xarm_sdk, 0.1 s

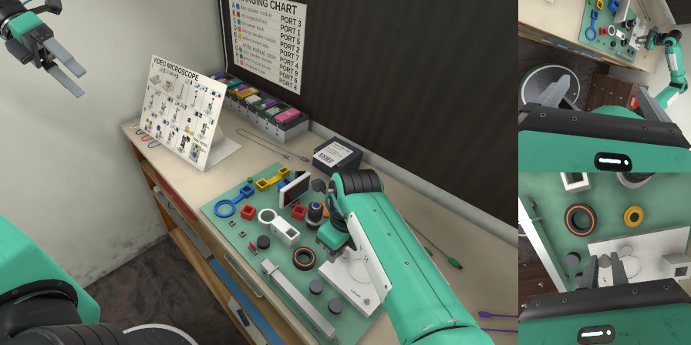R 502 -430 83, 0 1 -100, 95 -33 0, 21. L 405 145 406, 13 -64 -76, -17 -77 62, 110. Camera 132 -470 651, 62 40 -68, 52 -85 -3
right.set_servo_cartesian([502.1, -429.7, 83.1, -179.8, -0.4, 71.0])
right.set_gripper_position(159)
left.set_servo_cartesian([404.8, 144.8, 406.3, 140.7, -12.1, -3.0])
left.set_gripper_position(850)

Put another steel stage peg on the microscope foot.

right.set_servo_cartesian([505.6, -491.0, 80.0, -180.0, 0.0, 70.9])
right.set_gripper_position(4)
left.set_servo_cartesian([404.9, 144.7, 406.3, 140.7, -12.1, -3.0])
